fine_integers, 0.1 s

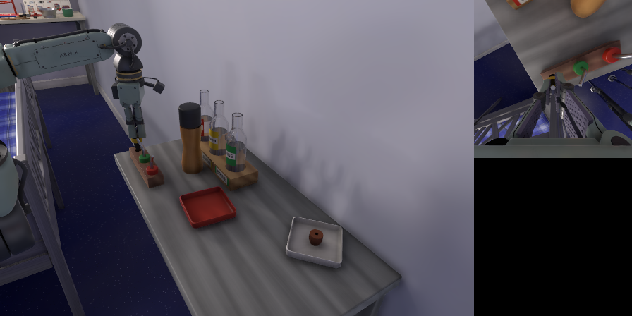R 627 289 912, 0 0 -100, -62 -78 0, 7. Base. Camera 240 -468 1321, 62 59 -52, 70 -71 3
62702,28878,91201,29646,-10377,-23,694,0,0,0

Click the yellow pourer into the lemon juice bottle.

63760,28774,93991,28286,-13658,-22,9,1,-10,-1
